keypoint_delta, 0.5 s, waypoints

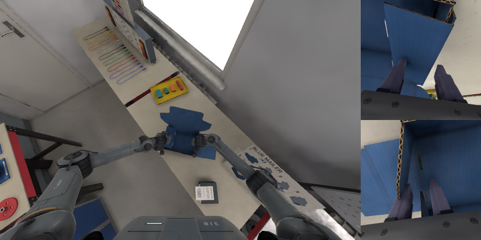R 127 932 158, 2 100 7, -97 0 22, 34. L -102 877 219, 11 88 46, -97 1 23, 54. Base. Head 0 69. Camera 966, 0 93 36, 100 0 0

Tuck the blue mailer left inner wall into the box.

R501500510499500492499500493 L499502499503499499494500501
